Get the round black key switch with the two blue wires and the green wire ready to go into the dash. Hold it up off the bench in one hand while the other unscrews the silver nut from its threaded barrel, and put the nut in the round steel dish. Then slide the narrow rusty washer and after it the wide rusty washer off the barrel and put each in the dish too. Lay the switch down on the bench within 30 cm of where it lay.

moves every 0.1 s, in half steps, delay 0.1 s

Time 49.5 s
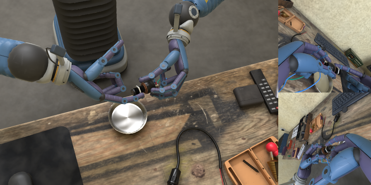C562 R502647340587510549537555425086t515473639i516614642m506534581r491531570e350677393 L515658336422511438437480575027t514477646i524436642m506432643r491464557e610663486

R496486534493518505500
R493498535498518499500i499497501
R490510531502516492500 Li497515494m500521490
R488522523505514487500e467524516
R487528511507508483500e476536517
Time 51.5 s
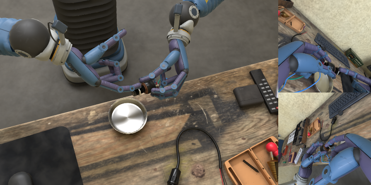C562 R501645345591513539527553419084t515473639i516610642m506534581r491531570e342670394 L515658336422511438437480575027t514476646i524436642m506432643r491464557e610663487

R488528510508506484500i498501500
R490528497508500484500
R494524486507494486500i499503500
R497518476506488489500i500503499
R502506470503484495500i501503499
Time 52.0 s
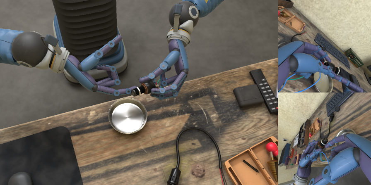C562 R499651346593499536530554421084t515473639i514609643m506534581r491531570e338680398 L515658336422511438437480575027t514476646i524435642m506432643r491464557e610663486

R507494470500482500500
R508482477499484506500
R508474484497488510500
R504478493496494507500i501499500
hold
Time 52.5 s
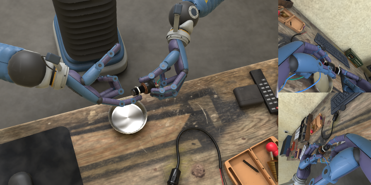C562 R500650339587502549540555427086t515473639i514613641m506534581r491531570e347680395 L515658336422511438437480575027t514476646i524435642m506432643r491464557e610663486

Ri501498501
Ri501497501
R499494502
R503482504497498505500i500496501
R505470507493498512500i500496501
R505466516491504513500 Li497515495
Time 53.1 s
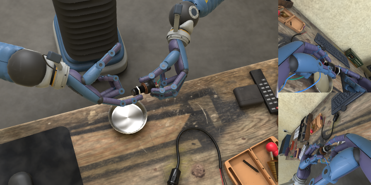C562 R500649339587504550540555427086t515473639i516613642m506534581r491531570e348678394 L515658336422511438437480575027t514476646i524436642m506432643r491464557e610663487

R499474527493512510500i499495501e484460496
R494486533495516504500
R490496536498516499500
R489510530501514494500i499500500
R489520521504510488500i499501500
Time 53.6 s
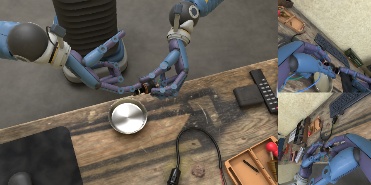C562 R501644344590512542529554421083t515473639i516608643m506534581r491531570e342670394 L515658336422511438437480575027t514476646i524435642m506432643r491464557e610663487

R489526508505506487500i499502500
R490528497507500486500
R494524486507494486500i499503499
R499518477506488489500i500505499
R504504471503486495500i501504499
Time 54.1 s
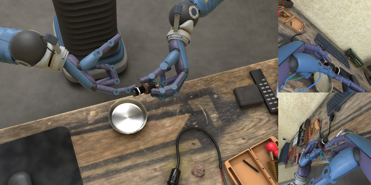C562 R498651345593499538532554422083t515473639i514608643m506534581r491531570e338679398 L515658336422511438437480575027t514476646i524435642m506432643r491464557e610663486

R507494470502484501500
R508482477497486505500
R510474485495488509500
R507466495493494512500i501499500
R506466505493500514500
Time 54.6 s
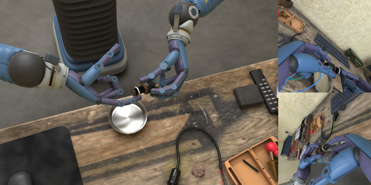C562 R499651339587500549541555427086t515473639i514613642m506534581r491531570e347680395 L515658336422511438437480575027t514476646i524435642m506432643r491464557e610663486

R502468517492506511500i501497501
R499476527493512510500i500496501
R494486533495514504500
R491496534498514499500i499497501
R487510529501514494500
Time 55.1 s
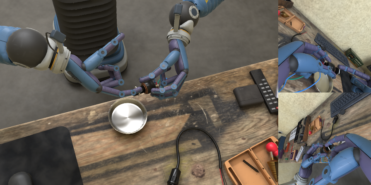C562 R501644343589512543531554422085t515473639i516611642m506534581r491531570e344670394 L515658336422511438437480575027t514476646i524435642m506432643r491464557e610663487

R488520523503510490500e470520514
R488526510505504487500
R492526498505500487500i499501499
R495524484507496488500i499503499
R500518475507490490500
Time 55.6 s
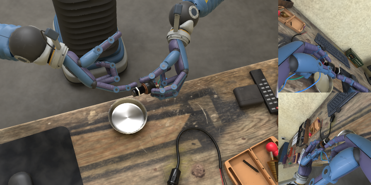C562 R498650346593502537530553421083t515473639i515607643m506534581r491531570e337676397 L515658336422511438437480575027t514476646i524435642m506432643r491464557e610663486

R503506472505486496500i501504499
R506494471500486500500i501504499
R508480477497488505500
R510474485495490509500i502500500
R509468496494494511500
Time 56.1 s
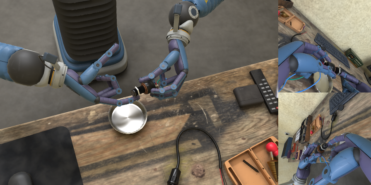C562 R499652340589498546539555426086t515473639i514613641m506534581r491531570e344680396 L515658336422511438437480575027t514476646i524435642m506432643r491464557e610663486

R506468505493500512500
R502468517492506511500i500497501 Lt504467496i497514496m499521491
R498474526494510508500i500496501
R495486531495512504500
R490496531498514499500i499497501
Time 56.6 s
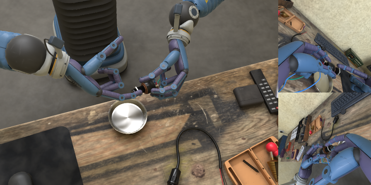C562 R500645340588510547535554424086t515473639i516613641m506534581r491531570e345671393 L515658336422511438437480575027t514476646i524435642m506432643r491464557e610663487

R487510529501512494500
R486520522503508490500
R490526511504504488500
R492526498507500488500i499501500 Lt502467496i498515495
R496524486506496489500i499502499
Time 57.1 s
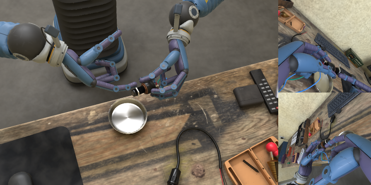C562 R498648347593505537529553421083t515473639i515608643m506534581r491531570e337674397 L515658336422511438437480575027t515476646i524435643m505432643r491464557e610663486

R499518477505490491500i499504499
R503504472503488495500i500504499
R508496472502486501500i501504499
R509480478499488506500
R510474485496490507500i502501500
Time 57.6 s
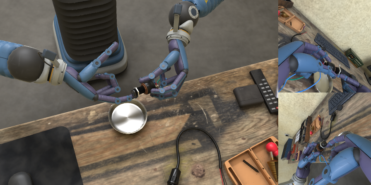C562 R498652341589498545539555426085t515473639i513612642m506534581r491531570e342681396 L515658336422511438437480575027t515476646i525435643m505432643r491464557e610663486

R506480492i502499501
Ri502497501
Ri501497501
Ri500497501
Ri500497501
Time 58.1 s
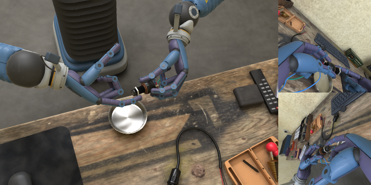C562 R500649338587502549540555427086t515473639i516613642m506534581r491531570e347678394 L515658336422511438437480575027t514476646i525435643m505432643r491464557e610663486

R498494504499500502500i499496501
R502484505497500505500
R504472509494502511500e505464491
R502470517494506511500i500495501e495460493
R498472526494508508500e485468499
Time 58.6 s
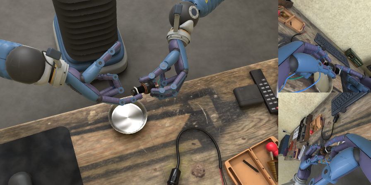C562 R500647339587506549537555425085t515473639i515613642m506534581r491531570e347674394 L515658336422511438437480575027t514476646i525435643m505432643r491464557e610663487

R493486530495510504500i499497500
R490494533498512499500i499499500
R489512530501512494500i500502499
R487520520503510490500i500503499
R488526510506506489500
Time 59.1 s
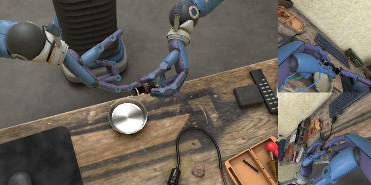C562 R499645345591510540529553421083t515473639i515608643m506534581r491531570e339670395 L515658336422511438437480575027t514476646i525435643m505432643r491464557e610663486

R492526498506500489500i499504500
R496524486506494489500
R501518476505490491500
R505506473503488495500i501503499
R508492472501486498500 Lt502468496
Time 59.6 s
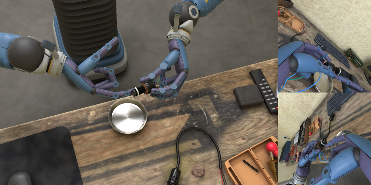C562 R497652344591499541535554424085t515473639i514611643m506534581r491531570e338678397 L515658336422511438437480575027t514476646i525435643m505432643r491464557e610663486

R509482478498488504500
R508474484495492509500i501499500
R507468495493496512500i501498500
R506466505493500512500i501497501
R502470517494504511500i501496501
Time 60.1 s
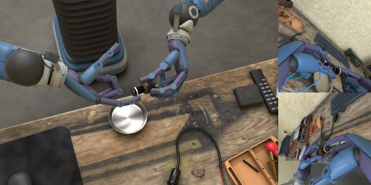C562 R499648338587504549539555426086t515473639i515614641m506534581r491531570e346676394 L515658336422511438437480575028t514476646i525435643m505432643r491464557e610663486

R499474524494508508500
R493486530495512504500i500496501
R490494533498514499500
R489510530501512494500i499500500
R488518523503508490500
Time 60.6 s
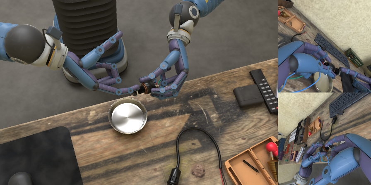C562 R499644344591511541529554421084t515473639i516610642m506534581r491531570e341669394 L515658336422511438437480575027t513476646i525436643m505432643r491464557e610663487

R490528511506504489500e483530511
R492528498506500489500i499502500
R497524485506496489500
R501516476505492491500i499505499
R505504473503488495500i500504499
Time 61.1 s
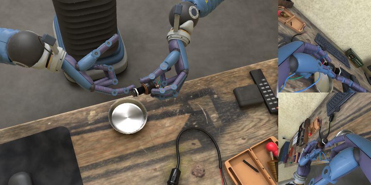C562 R497651345592501539532554422084t515473639i514609643m506534581r491531570e336676397 L515658336423511438437480575027t513476646i525435643m505432643r491464557e610663486

R506494471501486498500i501504499
R508482477498486504500
R508476484495490509500i502500500
R509468496494496511500i502498500
R506466505493500512500
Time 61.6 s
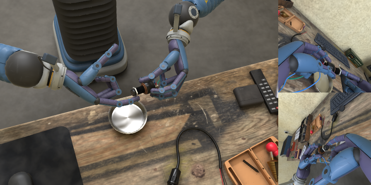C562 R499650338587501549540555427086t515473639i514614641m506534581r491531570e345677395 L515658336422511438437480575027t513476646i525436643m505432643r491464557e610664486

R502470517493506510500i501497501
R499474524494510508500i500497501
R493484530495512504500i500497501
R491496534498512499500i499497501
R489510530500512496500i499500500
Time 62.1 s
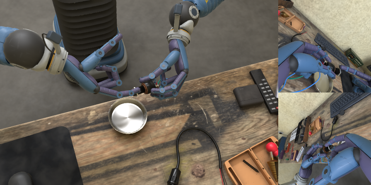C562 R499644342590511543531554422085t515473639i516611642m506534581r491531570e342669394 L515658336422511438437480575027t513476646i525436643m505432643r491464557e610663486

R486518522502510492500
R488526510506504489500
R492530498507500488500
R497524485506494489500i499502499 Lt504467496m500521491
R500516478505490491500i499505499
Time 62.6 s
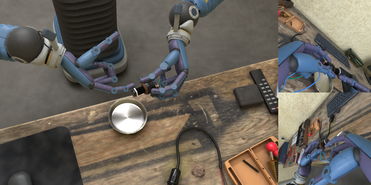C562 R497649346593503537530554421083t515473639i515607643m506534581r491531570e335674397 L515658336423511438437480575027t513476646i525435643m505431643r491464557e610663486

R505504473503488495500i500504499
R508494472501486498500
R509482478500488504500i502502500
R509478482496492507500
R506480492495494504500i502499501
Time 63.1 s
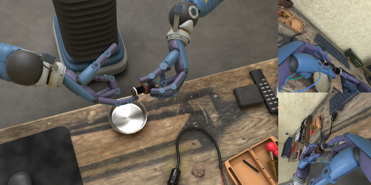C562 R498651339588499547540555427086t515473639i514614641m506534581r491531570e343679396 L515658336422511438437480575027t514476646i525435643m505432643r491464557e610664486

Ri501497501
Ri501497500
Ri500496500
R498496504
Ri500497501
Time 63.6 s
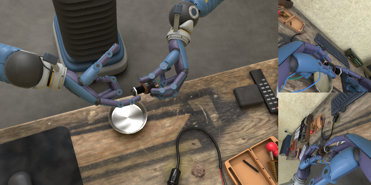C562 R499649338587502549540555427085t515473639i516613641m506534581r491531570e346677394 L515658336422511438437480575027t514476646i525435643m505432643r491464557e610664486

hold
Ri499496501
Ri499496501
hold
Ri499495501
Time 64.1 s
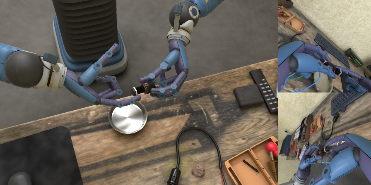C562 R499649338587502549540555427085t515473639i516612642m506534581r491531570e346677394 L515658336422511438437480575027t514476645i525436643m505432643r491464557e610664487

R499492502499500502500i499495502
R502482505499502506500
R503472511497504510500e502466492
R501470519495506509500i499495501e494462495
R497476528495508506500
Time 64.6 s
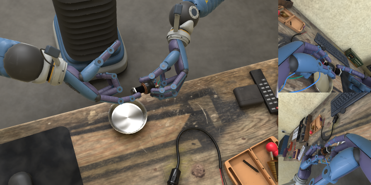C562 R499646339588507548536555425084t515473639i515610643m506534581r491531570e346673394 L515658336422511438437480575027t513476645i525436643m505432643r491464557e610663486

R492486532496512503500i499498500
R490500533498514499500i499500500
R488510527501512494500i499501499
R488520519503508490500i499502499
R490528506506504489500i501503499
